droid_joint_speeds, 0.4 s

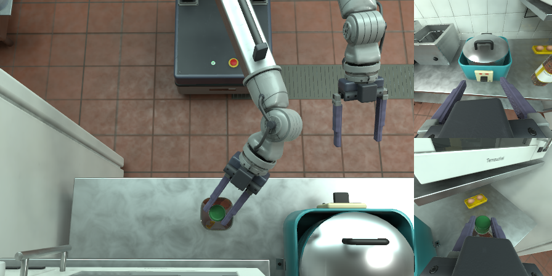R joints -19 181 198 -50 -63 69, 939 -41 278, 65 -49 -57, -60 -80 0, 35. L joints 8 74 74 1 -37 -1, 776 272 270, 79 11 -60, 14 -99 0, 80. Torso joints 771. Camera 962 -50 1082, -22 -2 -97, 0 100 -2

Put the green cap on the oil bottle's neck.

[-0.02, 0.007, 0.007, -0.05, -0.09, 0.09, 0.42, 0.00, -0.001, -0.001, 0.00, 0.01, 0.00, 0.00, 0.000]
